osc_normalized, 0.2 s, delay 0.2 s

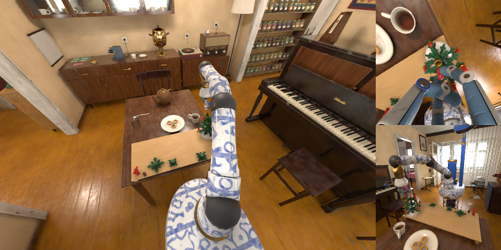R 609 -202 240, -16 -9 -98, -86 -48 18, 20, tips 0 29 102, 11 5 147, -12 5 147. Base. Head -18 47. Camera 16 126 777, 65 -21 -73, -31 -95 0

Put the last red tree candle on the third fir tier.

[0.004, -0.008, -0.052, 0.000, 0.000, 0.000, 0.93, 0.000, 0.000, 0.000, 0.000, 0.000, 0.000, 0.000, 0.000, 0.000, 0.000, 0.000, 0.000, 0.000, 0.000]
